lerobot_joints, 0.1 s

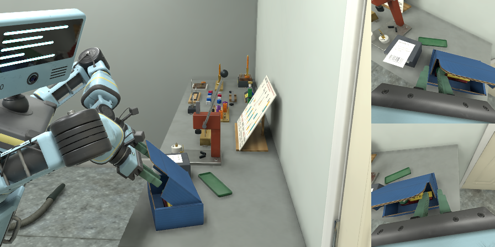R joints 149 31 -115 133 -122 75 110, 491 -113 170, 73 1 -68, -1 -100 -2, 22. L joints 152 26 -118 131 -119 75 113, 492 100 169, 72 3 -69, 3 -100 -1, 22. Torso joints 405. Base. Camera 391 -1127 687, 18 93 -32, 98 -19 -2
{"right_j1.pos": 149.0, "right_j2.pos": 31.0, "right_j3.pos": -115.5, "right_j4.pos": 132.8, "right_j5.pos": -122.5, "right_j6.pos": 75.5, "right_j7.pos": 110.0, "right_grip.pos": 20, "left_j1.pos": 151.6, "left_j2.pos": 25.6, "left_j3.pos": -117.7, "left_j4.pos": 130.5, "left_j5.pos": -119.5, "left_j6.pos": 75.1, "left_j7.pos": 112.6, "left_grip.pos": 20, "t1.pos": 405.2, "forward.pos": 0.0, "left.pos": 0.0, "turn_left.pos": 0.0}

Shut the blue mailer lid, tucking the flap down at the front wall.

{"right_j1.pos": 149.3, "right_j2.pos": 30.9, "right_j3.pos": -115.5, "right_j4.pos": 132.9, "right_j5.pos": -122.3, "right_j6.pos": 75.6, "right_j7.pos": 110.1, "right_grip.pos": 20, "left_j1.pos": 151.7, "left_j2.pos": 25.6, "left_j3.pos": -117.6, "left_j4.pos": 130.7, "left_j5.pos": -119.4, "left_j6.pos": 75.2, "left_j7.pos": 112.7, "left_grip.pos": 20, "t1.pos": 404.9, "forward.pos": 0.2, "left.pos": 0.1, "turn_left.pos": 0.0}
